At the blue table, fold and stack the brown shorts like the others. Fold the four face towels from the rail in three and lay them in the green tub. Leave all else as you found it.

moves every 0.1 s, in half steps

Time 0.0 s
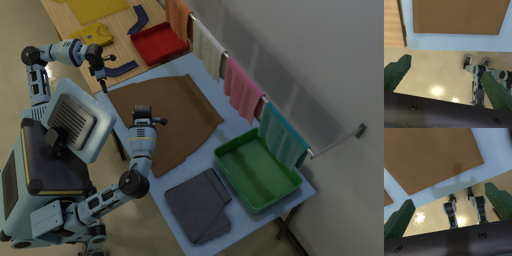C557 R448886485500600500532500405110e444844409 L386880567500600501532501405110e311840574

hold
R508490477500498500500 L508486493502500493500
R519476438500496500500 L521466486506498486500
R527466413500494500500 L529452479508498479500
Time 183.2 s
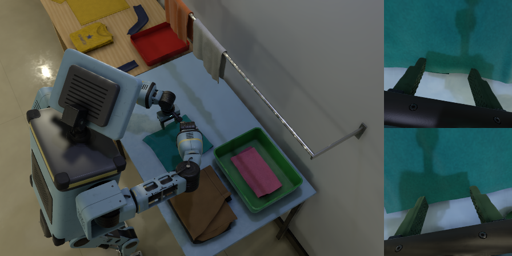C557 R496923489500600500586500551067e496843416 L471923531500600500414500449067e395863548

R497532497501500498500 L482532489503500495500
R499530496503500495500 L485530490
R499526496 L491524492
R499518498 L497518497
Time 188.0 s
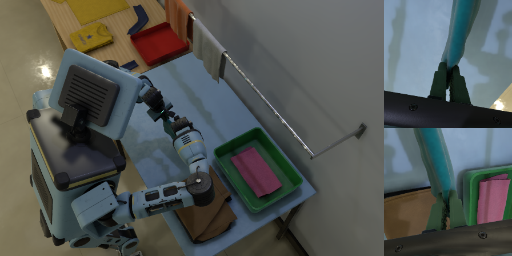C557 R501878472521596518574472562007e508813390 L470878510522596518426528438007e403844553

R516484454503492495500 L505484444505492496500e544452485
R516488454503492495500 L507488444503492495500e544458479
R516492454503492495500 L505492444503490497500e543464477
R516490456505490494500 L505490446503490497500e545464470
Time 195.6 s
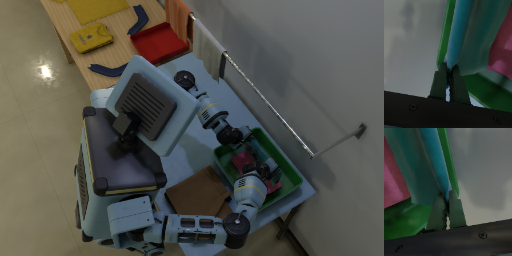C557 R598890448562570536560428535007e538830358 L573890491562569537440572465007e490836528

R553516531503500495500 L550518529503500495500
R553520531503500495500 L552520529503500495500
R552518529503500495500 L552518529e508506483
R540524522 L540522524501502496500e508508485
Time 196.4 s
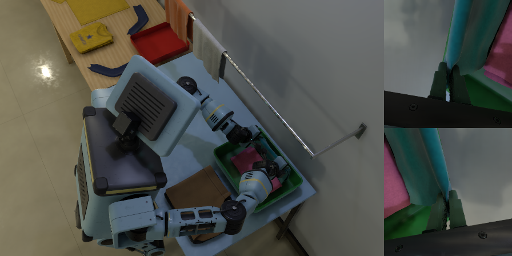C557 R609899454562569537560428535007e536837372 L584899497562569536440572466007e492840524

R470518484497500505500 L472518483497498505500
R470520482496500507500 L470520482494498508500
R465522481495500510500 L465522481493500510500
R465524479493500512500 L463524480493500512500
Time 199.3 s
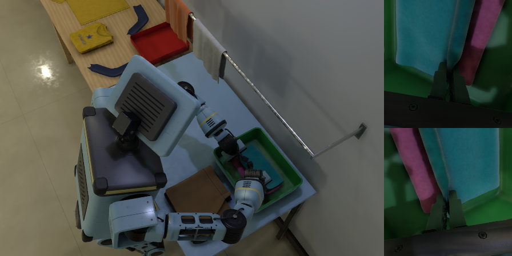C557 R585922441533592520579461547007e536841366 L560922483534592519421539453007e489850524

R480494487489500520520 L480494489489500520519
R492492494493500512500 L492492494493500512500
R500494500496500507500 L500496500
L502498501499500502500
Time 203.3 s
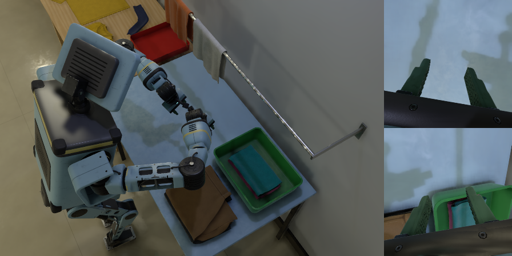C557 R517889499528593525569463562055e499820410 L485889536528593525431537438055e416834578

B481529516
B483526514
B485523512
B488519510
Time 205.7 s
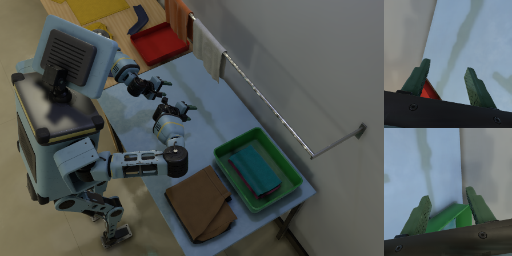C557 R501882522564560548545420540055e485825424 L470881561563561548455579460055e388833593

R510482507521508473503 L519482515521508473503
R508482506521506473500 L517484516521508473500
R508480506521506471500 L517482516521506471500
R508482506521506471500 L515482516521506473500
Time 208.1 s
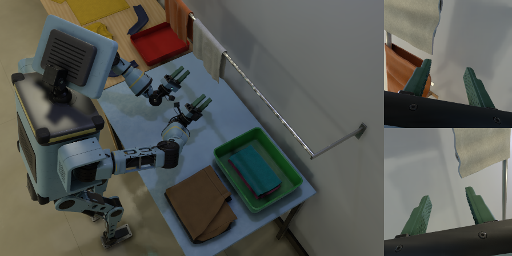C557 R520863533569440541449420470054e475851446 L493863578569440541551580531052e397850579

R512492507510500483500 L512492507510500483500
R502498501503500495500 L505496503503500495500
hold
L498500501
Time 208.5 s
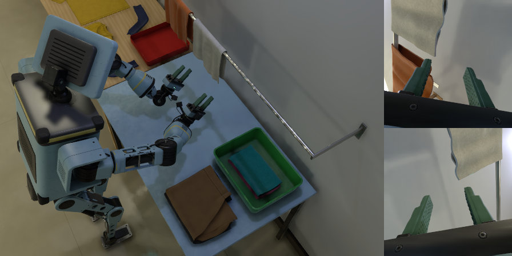C557 R521863533566436539445424467051e472854450 L494863579566436539556577533052e399852575

hold
hold
hold
R511486509503500495500 L510486507503500495500
R522472519507500490500 L521470515507500490500
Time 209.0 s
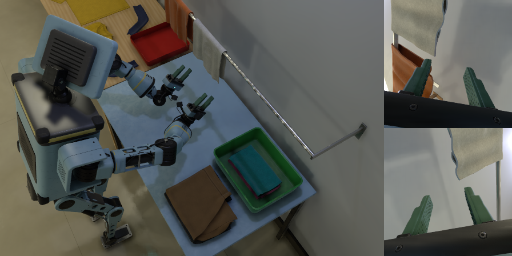C557 R522862534565434538444424467051e472854451 L495862580565434539556576533052e399852575

R526468524509500487500 L526466517509500487500
R523470522507500488500 L525470516507500488500
R523470520507500488500 L523470514507500488500
R520472519507500488500 L521470515505500488500
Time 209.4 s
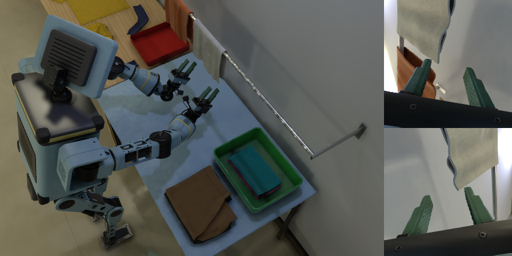C557 R528854539558426534436433462051e465855462 L500854583558426534564567538052e404853568

R512472513 L514470511504500493500
R506468505 L506468505
R504464499 L502466501
R502466499 L502466499
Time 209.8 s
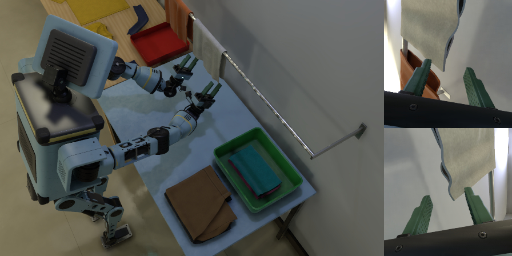C557 R529847540556424533435435461051e465853464 L502847584555423532566564539052e405851567

R502468501 L501468502e500470521
R501468502499500498500 L501466502
R500476500 L501476502
hold
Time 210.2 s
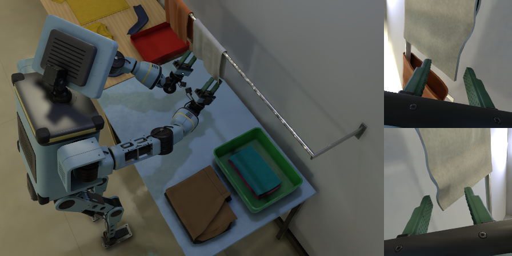C557 R529841541555423533434436461051e469848461 L502841585556424533566564539052e405845571

L501500498
R501500502500500500460 L501500498500500500460
R500500500500500500460 L500500500500500500460
R500500500500500500460 L500500500500500500460
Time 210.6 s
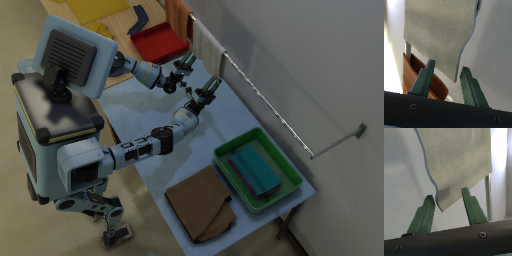C557 R529841541555424533434436461036e469848461 L503841585556424533566565539033e405845571

R502500499500500500465 L500500500500500500467
hold
hold
hold
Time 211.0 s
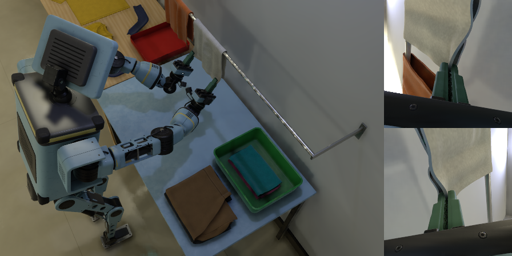C557 R530841541555424533434435461003e469848461 L503841585556424533566565539003e405845571

hold
hold
hold
hold
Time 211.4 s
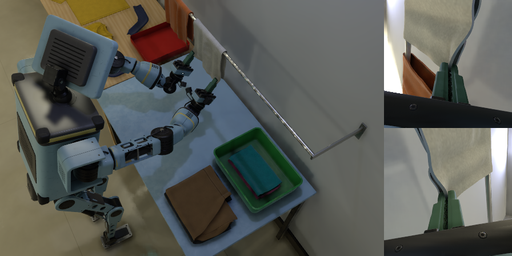C557 R530841541556424533434435461003e469848461 L503841585556424533566565539003e405845571

hold
hold
hold
hold
hold
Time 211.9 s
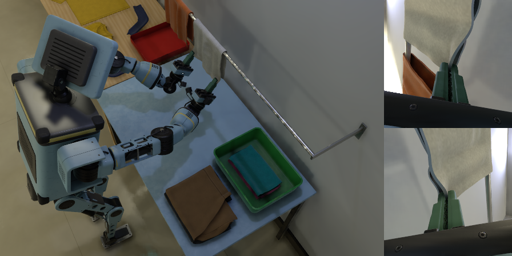C557 R530841541556424533434435461003e469848461 L503841585556424533566565539003e405845571

hold
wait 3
R485502492498500507500e522480475 L488502493495500506500
R471504486494500514500e539466449 L475506484491500513500
R465502479490500517500e540466443 L465504481490500517500
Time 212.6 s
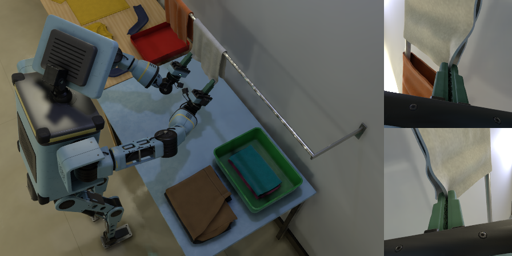C557 R526841539561429535439430464003e473844455 L499841582560429536561570536003e402843576

R463504480489500518500 L465506479490500517500
R463504480489500518500 L467506480490500517500
R463506480490500517500 L467508480491500519500
R465498481489500520500 L466500483488500522500e471470536
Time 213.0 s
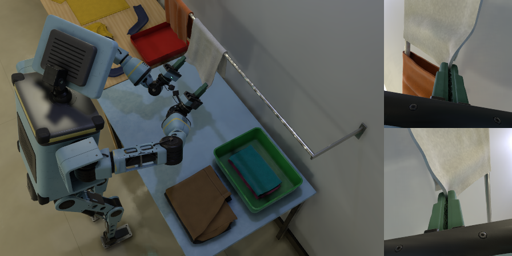C557 R517843534570442541450419470003e479839444 L491843578570442541550581530003e395838586

R467488480486500523500 L466490483486500523500e471462536
R469484478486500525500 L466484483486500523500
R469488478485500527500e514468463 L467486480484500525500
R467484480484500525500e509464468 L468482482484500525500
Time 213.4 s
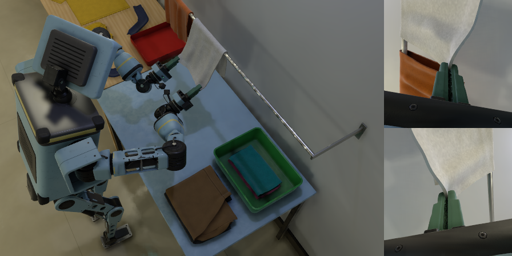C557 R510839529579461547466408480003e483833435 L484839574579461547534592520003e388830593

R467484480486500525500e508470471 L466486483484500525500
R467486480486500525500e507474473 L463486481486500525500
R467488480485500527500e505474476 L465488481485500527500
R469480480485500527500e504468478 L468480482484500525500
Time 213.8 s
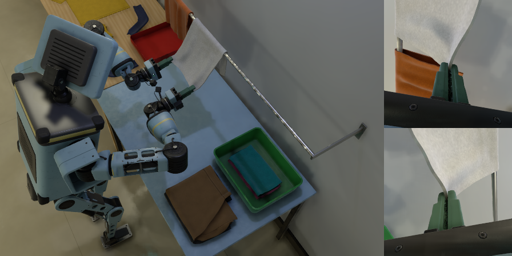C557 R503836524585483550485401491003e484826429 L476836570585483550515598509003e382823597

R472482481485500527500 L470480484484500525500
R472482483485500527500 L470480484485500527500
R472478481484502525500 L470480484485500527500
R470480482485500527500 L470480484483498528500
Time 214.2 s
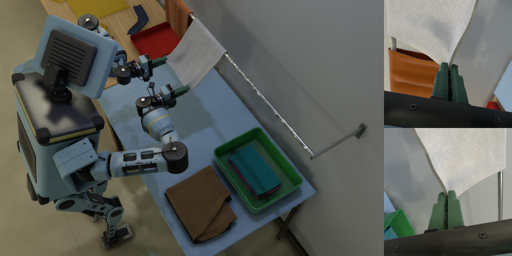C557 R496832520586506551505400503003e485820425 L469832566586506551495600497003e378816600

R470480484485500527500 L468478484483498528500
R470480482483500528500e496462495 L468480482485500527500e487458500
R470480482483500528500 L470480482485500527500
R469478480485500527500 L468478484483500528500
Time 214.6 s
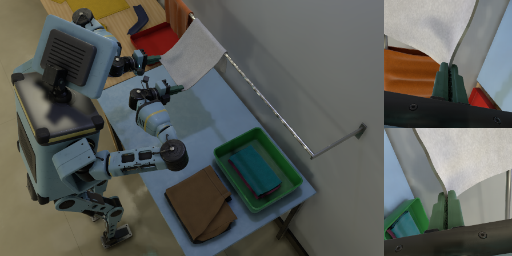C557 R489827516582529549525404515003e484812423 L462827562582529549475596485003e375808600

R469482480485500527500 L468482484483500528500
R467480480483500528500 L468480482483498528500
R463482480482502530500 L465480479484498530500
R463480480482502530500 L462478478482500530500
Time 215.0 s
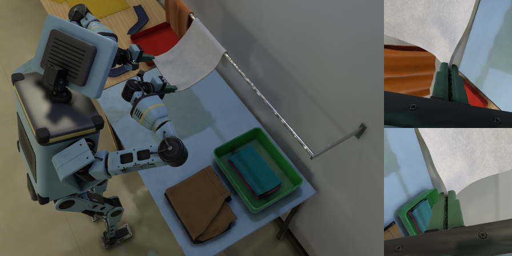C557 R481823511574552543545414526003e483807424 L455823557573552544455586474003e374801599

R463480480482500530500e490458503 L460480478482500530500
R460480478484500530500e488446493 L462480478482500530500
R460478476484500532500e484446494 L462478478484500530500
R460478476482500532500e484450494 L462478476484500530500
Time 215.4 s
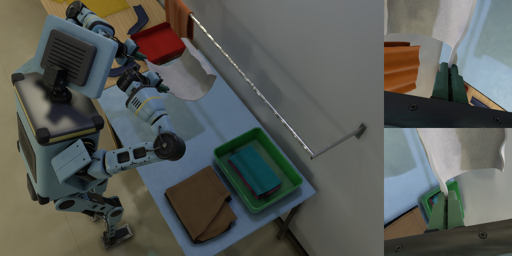C557 R473818506560572535562431536003e481796423 L446818552560572535438569464003e373795597

R460480478482500530500e484450494 L460480476482500530500
R458480477483500528500 L457480475483500528500
R453482474485500527500e497488503 L455482474485500527500e493470490
R452482472486500525500e501498504 L455482474486500525500e484458488
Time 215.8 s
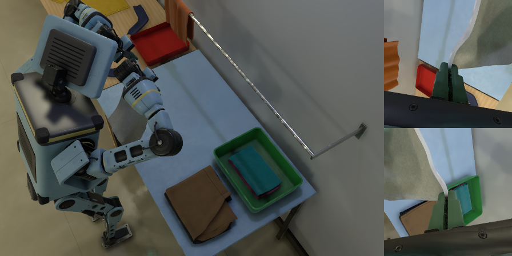C557 R463814501543586526574450544003e478789423 L436814547543586526425550456003e373789595

R455484474486500525500 L455482474486500525500e482458487
R455486474484500525500e465432473 L455484474486498525500e483464490
R455482475486500523500e458416462 L455482474486498523500e488472489
R467480480494500514500e475456480 L467484480490500515500
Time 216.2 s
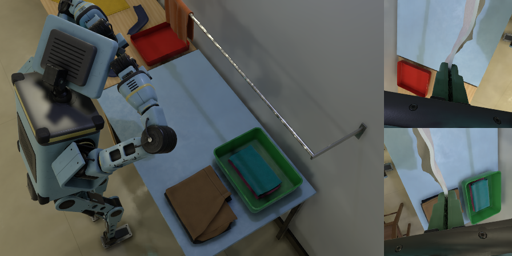C557 R453810495528594517581467548003e473778420 L426810541528594517419533452003e369781592

R490500493496500507500e496494495 L488500493
hold
R502500501 L502500501
hold
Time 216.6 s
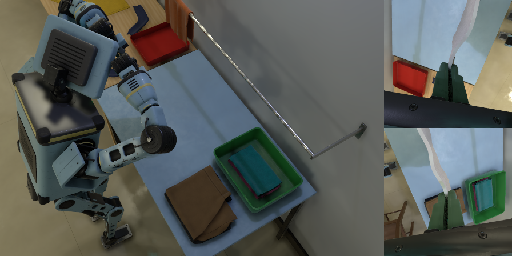C557 R453810495527595516582469548003e472777419 L426810541526595516418531452003e369781592

hold
hold
R500500500
hold
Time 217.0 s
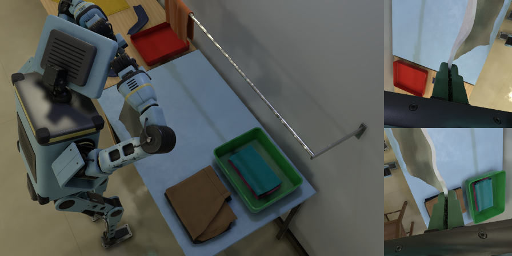C557 R453810494527595516582469548003e472777419 L426810541527595516418531452003e369781592

hold
hold
hold
hold
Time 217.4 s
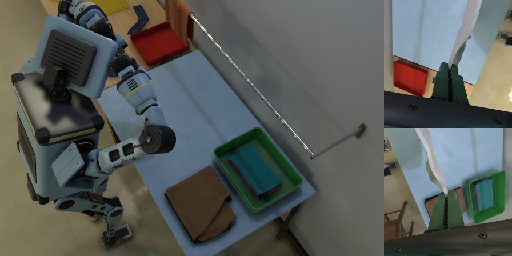C557 R453810494527595516582469548003e472777419 L426810540527595516418531452003e369781592

hold
hold
hold
hold
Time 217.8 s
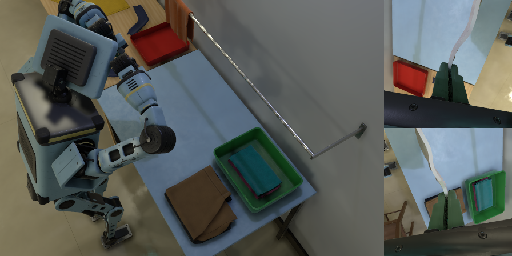C557 R453810494527595516582469548003e472777419 L426810541527595516418531452003e369781592

hold
hold
hold
hold
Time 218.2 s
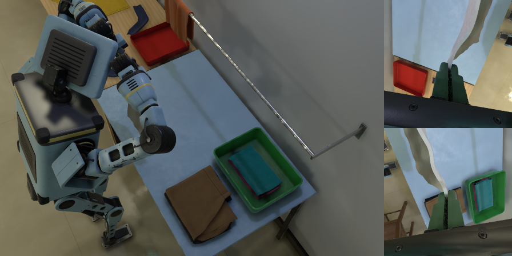C557 R453810494527595516582469548003e472777419 L426810541527595516418531452003e369781592

hold
hold
hold
hold
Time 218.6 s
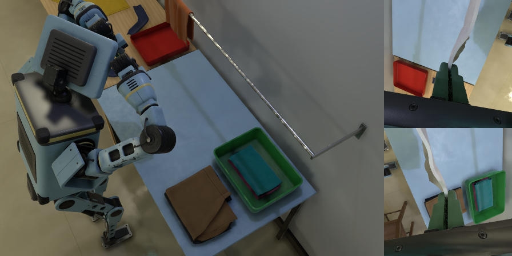C557 R453810494527595516582469548003e472777419 L426810541527595516418531452003e369781592

hold
hold
hold
hold
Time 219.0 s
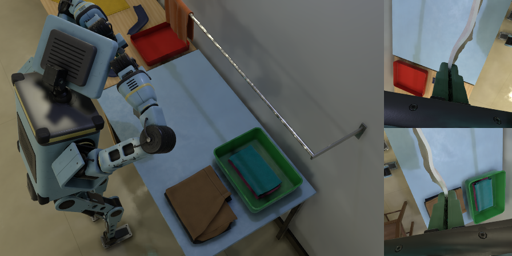C557 R453810494527595516582469548003e472777419 L426810541527595516418531452003e369781592

hold
hold
hold
hold
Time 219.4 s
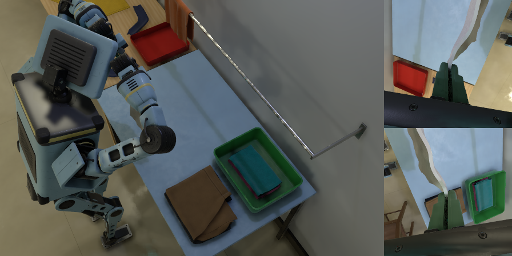C557 R453810494527595516582469548003e472777419 L426810541527595516418531452003e369781592

hold
hold
hold
hold
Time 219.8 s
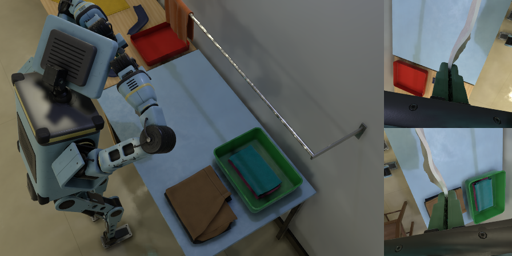C557 R453810494527595516582469548003e472777419 L426810541527595516418531452003e369781592

hold
hold
hold
hold
